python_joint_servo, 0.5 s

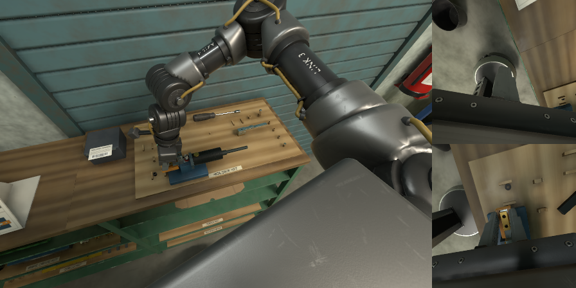R joints 102 15 -114 112 -52 -1 109, 471 -44 89, 6 25 -97, 97 -23 0, 20. L joints 125 52 -121 125 -76 16 17, 430 358 192, 0 0 -100, 63 -78 0, 0. Torso joints 753. Base. Head -30 52. Camera 115 -37 592, 53 -31 -79, -50 -87 0
right.servo_j([1.789, 0.259, -1.992, 1.951, -0.914, -0.021, 1.902])
right.gripper.move(0.020)
left.servo_j([2.183, 0.916, -2.117, 2.176, -1.328, 0.271, 0.300])
left.gripper.move(0.000)
torso.move(0.753)
base.move(0.000, 0.000, 0.000)
head.move(-0.523, 0.905)

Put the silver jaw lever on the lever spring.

right.servo_j([1.820, 0.274, -1.975, 1.974, -0.930, 0.003, 1.918])
right.gripper.move(0.017)
left.servo_j([2.184, 0.916, -2.117, 2.179, -1.328, 0.271, 0.302])
